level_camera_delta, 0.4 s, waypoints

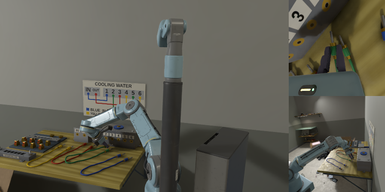R -223 604 1401, 51 77 38, 60 0 -80, 15. Base. Camera 636, 0 20 98, 100 -2 0

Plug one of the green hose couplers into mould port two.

R493475499500454500485 B500500500
